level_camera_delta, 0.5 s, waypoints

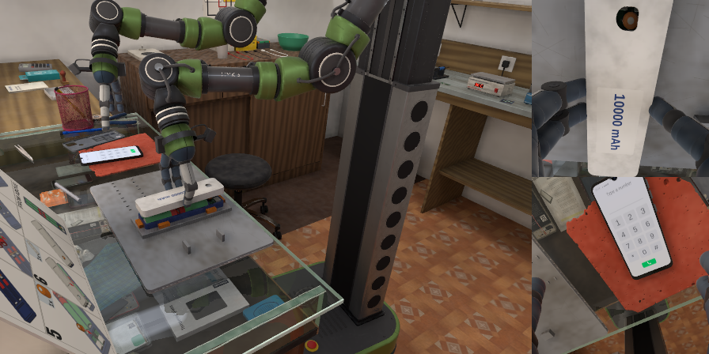R -383 355 964, -2 100 -2, -17 2 99, 126, tips 0 -75 146, 12 74 147, -12 74 147. L -158 423 701, 0 100 0, 56 0 -83, 47, tips 0 31 145, 12 -33 147, -12 -33 147. Base. Camera 488, 2 47 88, 100 -5 0

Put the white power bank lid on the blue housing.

R501500500 L501517497500501501485t500479494i500519495m500520495 B500500500
